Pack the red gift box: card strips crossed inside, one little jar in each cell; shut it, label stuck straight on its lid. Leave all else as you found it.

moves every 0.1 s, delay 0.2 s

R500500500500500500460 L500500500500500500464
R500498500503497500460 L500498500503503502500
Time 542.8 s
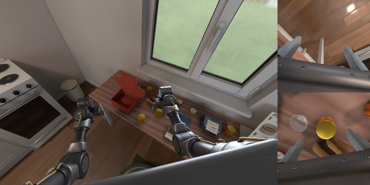C550 R543692361500600500402500480110e557645284 L420692337500600500402500480110e430644260

R500495501508493499460 L499495501507507504500
R501492502514488498460 L498491502513513507500
R501489503519484498460 L498488503518517509500
R500486504524479498460 L498484504523523512500
R499482505529475497470 L498480505528527515500
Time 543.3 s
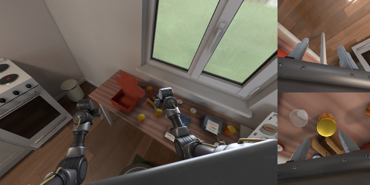C550 R543689362501599517406506467060e560647278 L419689338493598516400493495074e428647252

R498479504531470495500 L499478506529532518500
R497478502531466493500 L501477505527537519500
R496479499526463488500 L501479504520541521500
R496482495521460483500 L502482503513543524500
R495484493517459478500 L502484503508544527500
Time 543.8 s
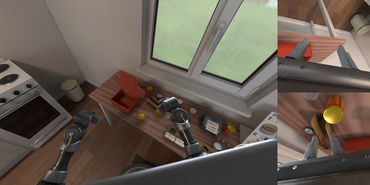C550 R542680364489580559435539434030e574651260 L419679341489578561418458539074e406647233

R495486491514459476500 L502485503506544528500
R495485490514459475500 L502485502505544528500
R495485489513459476500e541485511 L502486501505544527500e461474509
R495486489513459476500 L501486500505544527500e463473512
R495486489513459475500 L501486500505544528500e466471514
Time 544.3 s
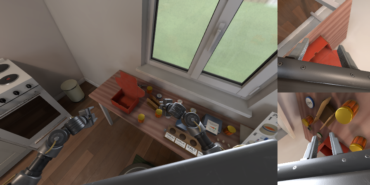C550 R540672359476571566503569427030e592647259 L420672341503570572482430569074e387638232

R495488489513458475500 L502487499506544528500e468470516
R495489488512458475500 L502488499507545527500e472471516
R496491487510458475500 L502490498508545527500
R496492486509458475500 L502491498509544526500
R497493486509458475500 L502493497509544526500
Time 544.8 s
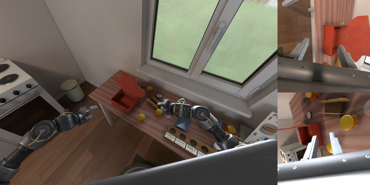C550 R537666352460571557576561477030e613634272 L421665340527569567569438538074e368622240

R497493486509457475500 L501493496509544526500
R498493487508459476500 L501492496508543526500
R498493488507461477500e504469544 L501493496508542525500
R498494490507466479500e505464544 L500494497507538522500
R499495492506471482500e504464540 L500496497506532519500
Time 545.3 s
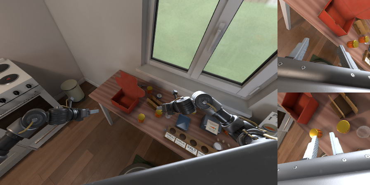C550 R536663345457581540588527539030e618624287 L422662339539575554592471474074e363613247

R500496493505476486500e501471531 L500496497505525515500
R500496494503482490500e499477524 L500497497504519511500
R500498496502488493500e499485516 L500497499502512507500
L500499500501506503500
hold
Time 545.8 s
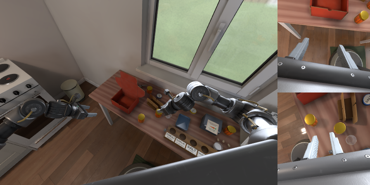C550 R535661341464588531566500575030e619608305 L422660337540582542573499432074e361605257

R499499500
hold
hold
B500500501
B500500506
B500500515
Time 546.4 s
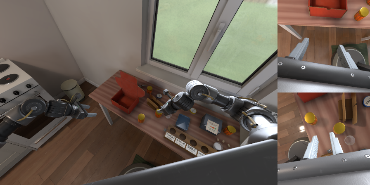C550 R535661341465588531565500576030e618607306 L422660337540582542572500431074e361605257

B500500527
L498500499 B500500537
R498500500 B500500546
B500500555
R499500500 L500500499 B500500564
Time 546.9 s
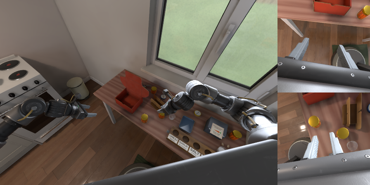C550 R535661341464588531565500576030e617607308 L422660337540582542572500431074e360605254

L499500499 B500500569
R499499500 L499500499500499500500 B500500576
B500500580
B500500584
L500499499 B500500586
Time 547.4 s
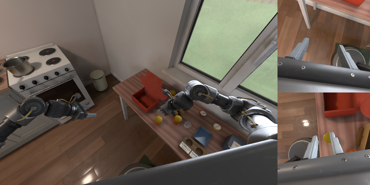C550 R535661342464588531565500576030e615607310 L421660337539582542573500432074e360605252

L500499499 B500500585
B500500584
B500500581
B500500577
B500500573
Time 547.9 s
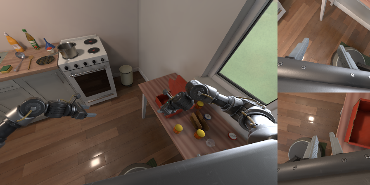C550 R535661342464588531565500576030e618607306 L421660337539582542573500432074e361605256

B500500567
L501500500 B500500560
B500500550
B500500541
R502500500 B500500532
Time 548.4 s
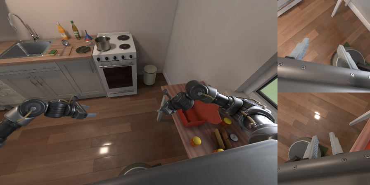C550 R535661342465588531565500576030e617607308 L422660337540582542573500432074e361605254

L502500501 B500500521
B500500510
R502500499 L502500501500501500500 B504500503
B514500500
B528500499
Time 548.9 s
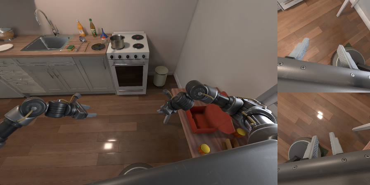C550 R535661342465588531565500576030e619607306 L422660337540582542573500432074e361605257

B541500499
B552500499
B560500499
R499501502 B565500498
B567500498
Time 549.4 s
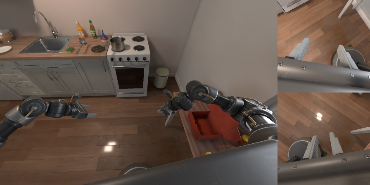C550 R535660342464588531565500576030e619607307 L422660338540582542572500431074e361605258

B564500499
L500499499 B560500499
B552500499
B543500499
B530500500
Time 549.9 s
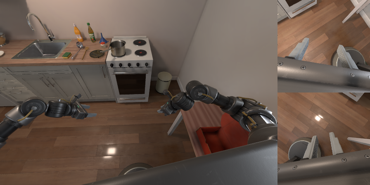C550 R535661341465588530565500576030e618607308 L422660337540582541572500431074e361605259

B517500500
B506500498
B500500492
B499500483
B499500474
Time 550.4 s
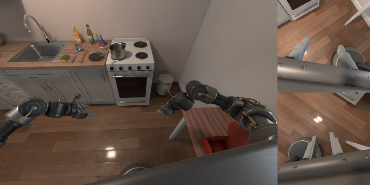C550 R535661341465588530565500576030e619607305 L422660337540582541572499431074e362605257

R501501502 L501501503 B500500465
L502501502 B500500457
R502500500 B500500449
L501499499 B500500441
L501499499 B500500435
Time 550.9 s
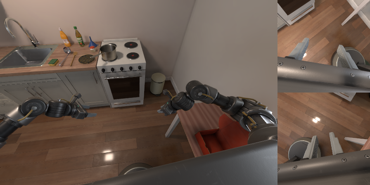C550 R535661341465588530565500576030e621607303 L422660337540582541572500431074e362605259

B500500429
L501500501 B500500424
R500500500 B500500419
B500500417
R501500499 B500500415
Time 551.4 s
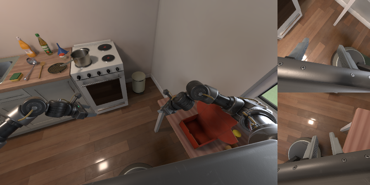C550 R536661341465588531565500576030e622607302 L422660337540582542572500431074e363605261

B500500414
B500500413
L500500500 B500500412
B500500414
B500500419
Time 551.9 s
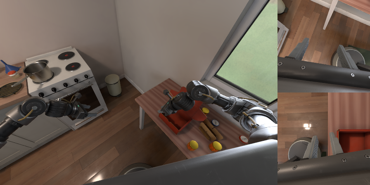C550 R536661341464588531565500576030e622607302 L422660337540582541572500431074e363605262

B500500421
B500500427
B500500431
B500500439
B500500444
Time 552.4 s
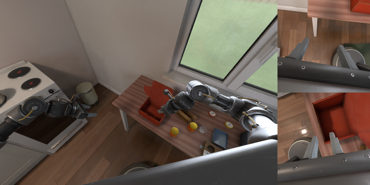C550 R536661341464588531565500576030e621607303 L422660338540582541572500431074e362605260

L499500499 B500500452
B500500460
R499499500 B500500470
B500500478
R498500500 L498500499 B500500487
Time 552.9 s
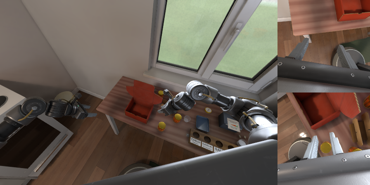C550 R536661341464588531565500576030e619607305 L422660337540582541572500431074e361605257

R498500500
hold
hold
hold
hold
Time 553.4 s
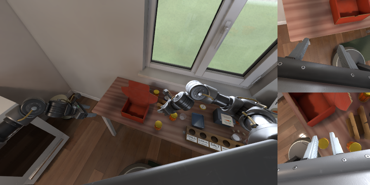C550 R535661341464588531565500576030e618607306 L422660337540582542572500431074e361605257

hold
R500504500e500504500 L500504500e500504500
R500511500e500511500 L500511500e500511500
R500520500e500520499 L500520500e500519500
R500526500e500524498 L500526500e501524499
R500528500e500525497 L500528500e501525499
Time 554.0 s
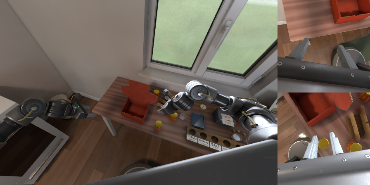C550 R535661342465588531565500576030e618609306 L422660337540582542572500431074e361606257

R500524500e500523499 L500524500e500523499
R500520500e500521501 L500520500e500521500
R500514500e500518504 L500514500e499519501
hold
hold
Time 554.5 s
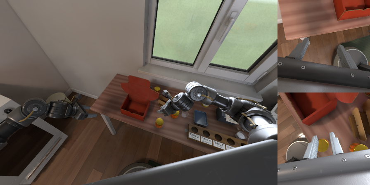C550 R535662342464588531565500576030e618609306 L422662337540582542572500431074e361606257

R500499500
hold
hold
R507501511497499497500e500487511
R515502523495499494500e499474521
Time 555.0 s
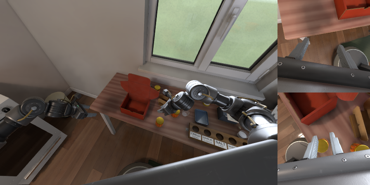C550 R535661342464588531565500576030e618607306 L422660337540582542572500431074e361605257

R524502536493498491500e496463529
R528503541491497489500e490460532
R530502544490497488500e485459533
R530502544490498487500e478459534
R530502545490498487500e472460533
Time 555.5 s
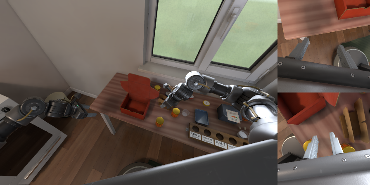C550 R544662356476595520562500578030e615591319 L422660337540582542572500431074e361605257

R530502545490497487500e464462533
R529507543491498488500e459471529
R527515538492498489500
R518523525495499493500
R507528510
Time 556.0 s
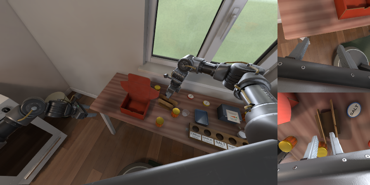C550 R559664377495600503559501581030e598576334 L422660337540582542572500431074e361605257

R502521501
R501509499501500499500
hold
R499501499
hold
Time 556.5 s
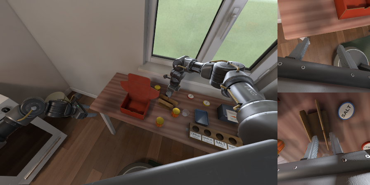C550 R562672382500600500558501581030e591579335 L422660337540582542572500431074e361605257

hold
R499510500500499500500
R499520500
R499527500
R499525501
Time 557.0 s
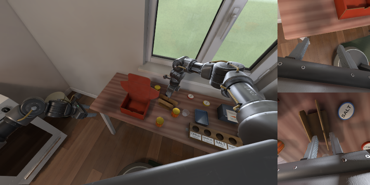C550 R562675382500600500558500582030e590582335 L422660337540582542572500431074e361605257

R500522500
R500519499
R500512499
R500505500
hold
